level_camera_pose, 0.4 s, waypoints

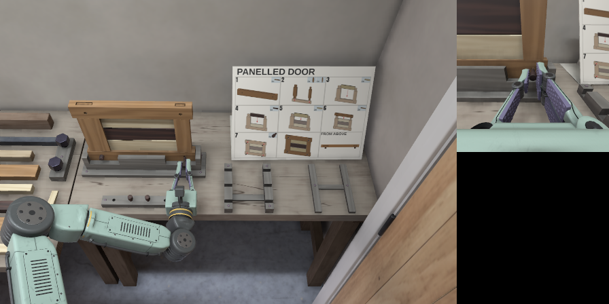R -109 1005 679, -1 2 100, 100 0 1, 12. Base. Camera 1078, 2 81 59, 100 -2 0
R473751420499502600600500501012 B500500500

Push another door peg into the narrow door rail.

R473751425499503600600500501000
